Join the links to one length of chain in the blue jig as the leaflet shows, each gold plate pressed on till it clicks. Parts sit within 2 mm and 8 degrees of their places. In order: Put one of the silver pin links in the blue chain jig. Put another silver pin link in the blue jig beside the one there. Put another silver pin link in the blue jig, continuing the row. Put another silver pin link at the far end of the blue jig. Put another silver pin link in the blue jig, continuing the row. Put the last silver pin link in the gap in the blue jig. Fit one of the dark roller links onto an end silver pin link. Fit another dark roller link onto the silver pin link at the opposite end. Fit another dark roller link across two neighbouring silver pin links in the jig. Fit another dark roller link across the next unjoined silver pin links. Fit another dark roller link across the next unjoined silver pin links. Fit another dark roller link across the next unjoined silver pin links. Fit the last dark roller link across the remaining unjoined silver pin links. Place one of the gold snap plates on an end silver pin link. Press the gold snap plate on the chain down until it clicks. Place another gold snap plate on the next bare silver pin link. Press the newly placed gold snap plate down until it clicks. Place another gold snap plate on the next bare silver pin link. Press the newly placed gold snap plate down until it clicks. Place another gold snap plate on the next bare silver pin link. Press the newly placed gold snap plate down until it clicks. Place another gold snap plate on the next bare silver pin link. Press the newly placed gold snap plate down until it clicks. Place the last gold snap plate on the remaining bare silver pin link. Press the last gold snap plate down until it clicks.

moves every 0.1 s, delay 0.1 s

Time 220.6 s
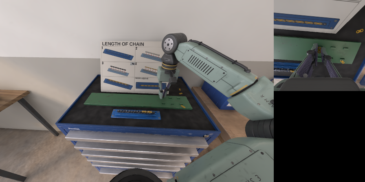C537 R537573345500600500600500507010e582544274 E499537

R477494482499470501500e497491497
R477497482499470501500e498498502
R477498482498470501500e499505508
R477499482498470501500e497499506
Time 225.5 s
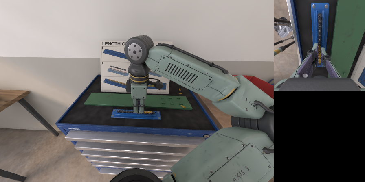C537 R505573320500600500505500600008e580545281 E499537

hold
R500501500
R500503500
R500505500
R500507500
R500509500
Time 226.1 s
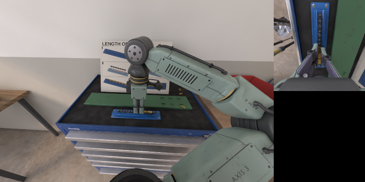C537 R505574320500600500505500600008e580545281 E499537

R500513500
R500514500
hold
R500511500499500500500
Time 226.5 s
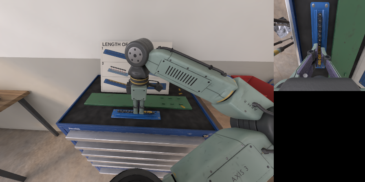C537 R505575321500600501505499600007e580546282 E499537

R500505500e500499498
R500499500
R500495500
R500493500
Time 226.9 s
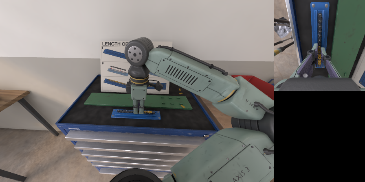C537 R505575320500600500505500600008e580545280 E499537

R500494500
R500497500
hold
hold
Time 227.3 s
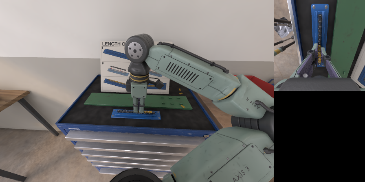C537 R505572320500600500505500600008e580544281 E499537

hold
R506496504500499500511
R514493509501498500500e502494488
R526493516501495500500e505494481
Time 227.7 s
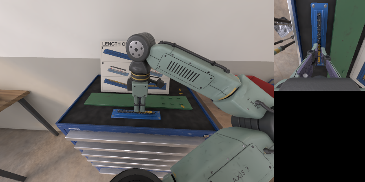C537 R507571321500600500504500600010e580544281 E499537

R536494522501493500500e506496480
R541496526501493500500e506500483
R543497526502493500500e504498483
R543499526502492499500e503497485
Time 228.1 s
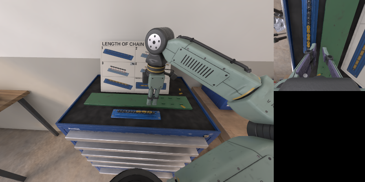C537 R522569331499600501494499600019e582543273 E499537

R544500527502492499500e504503493
R542501526502492500500e502502495
R542503526502492500500e501499495
R543503526502492499500e501502500
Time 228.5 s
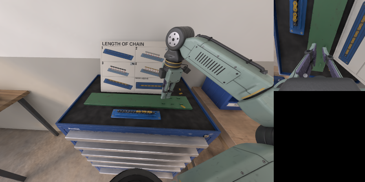C537 R540569342499600503482497598019e583543269 E499537

R543504527502492499500e501507508
R543507527502492500500e501510511
R541508526502492500500e501510510
R535510522501493500500e498500506
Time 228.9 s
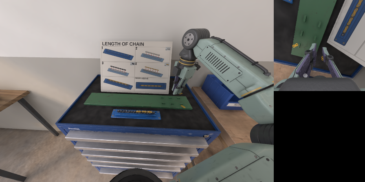C537 R559571353498600505471495596019e584546271 E499537

R529512519501495499500e497496504
R520511513502497499500e500501502
R511510508e501503502
R504507504501499500500
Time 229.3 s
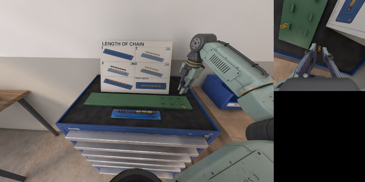C537 R570575360497600506465494593019e583546273 E499537

hold
hold
hold
R500500500500500500492
hold
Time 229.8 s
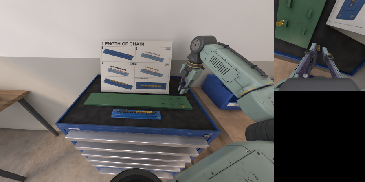C537 R570577361497600506464493593019e584547273 E499537

hold
hold
R500501500
R500503500500501500500
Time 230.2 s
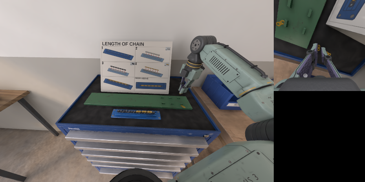C537 R570577361497600506464493593010e584547273 E499537

R500506500500503500500
R499506500
R500504500
R500502500
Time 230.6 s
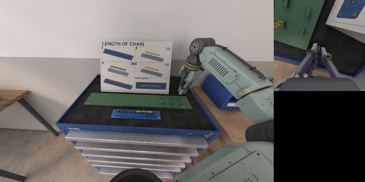C537 R570579361497600506466493594010e584548273 E499537

R500502500
R500502500
hold
hold
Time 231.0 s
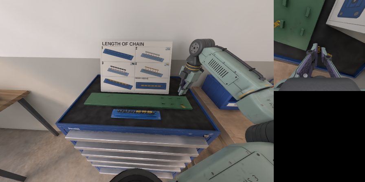C537 R570580361497600506466493594011e584548273 E499537

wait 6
R500502500
R500504500
hold
R500503500499500499500
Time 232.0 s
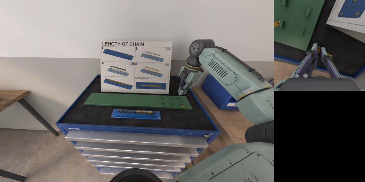C537 R570580361497600506466493594010e584549273 E499537

hold
R500503500498500500500
R500503500498500500500
R500502501498500499500
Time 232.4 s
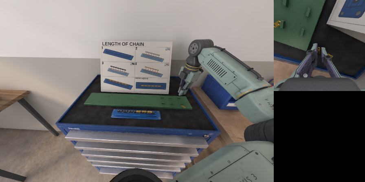C537 R570580361498600504466495594011e584548273 E499537

R500502501
R500502501499500500500
R500502500499500500500
hold
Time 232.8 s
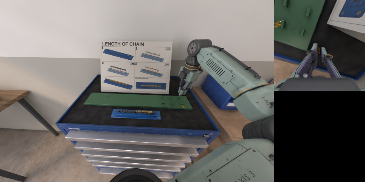C537 R570580361499600502466498594011e583548275 E499537

hold
R500501501500500500490
hold
hold
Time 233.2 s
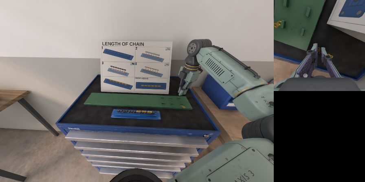C537 R570580361499600502466498594008e583548275 E499537

hold
hold
hold
hold
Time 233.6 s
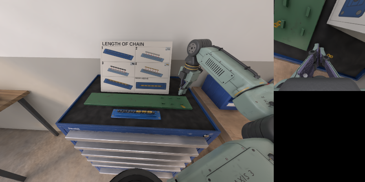C537 R570580361499600502466498594001e583548275 E499537

hold
hold
hold
R499495499500498500500
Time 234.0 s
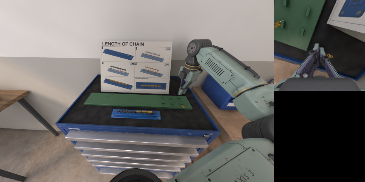C537 R570580361499600502466498594001e583548275 E499537

R497489498501495501500
R491485495503485502500e501496494
R484485490505475502500
R481488488505470503500
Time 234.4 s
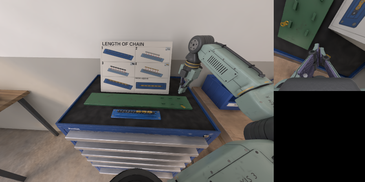C537 R568576359497600504452495588001e583547274 E499537

R481493488504469505500e505505487
R481497488504469506500e503499487
R481498487504470505500e504505491
R480499487503469506500e504506492
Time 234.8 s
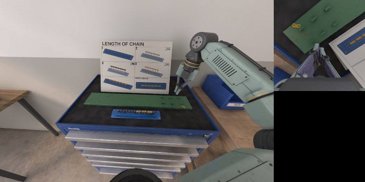C537 R559573354488599508419485556001e585548268 E499537

R481501488502470506500e502502495
R483502489501473506500e502506499
R486503491501478505500e503512504
R490504493500484504500e503512503
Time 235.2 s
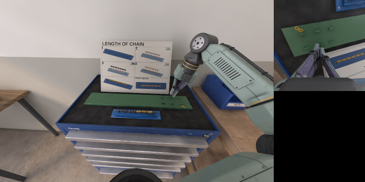C537 R552573349477597504404477518001e587550266 E499537

R493504496500490502500e501506504
R496503498500494501500
hold
R500501500
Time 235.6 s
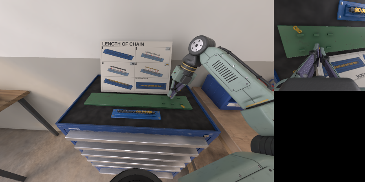C537 R549575347474597501404474505001e587554268 E499537

hold
hold
R500502500501500499500
R500503500501500498500
R500503500
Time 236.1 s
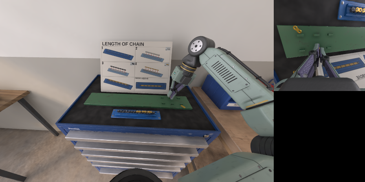C537 R549575347475597502403475504001e588554267 E499537

R500503500
R500503500
R500503500
hold
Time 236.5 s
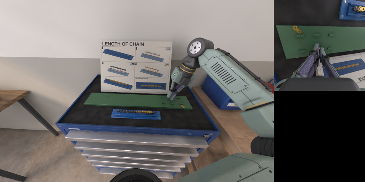C537 R549576347476597502403476504001e588555267 E499537

hold
R500502500500500500514
hold
hold
hold
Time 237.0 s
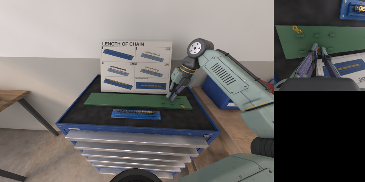C537 R549577347475597502403475504015e588555267 E499537

hold
hold
R500501500500500496500
R500501500500500490500
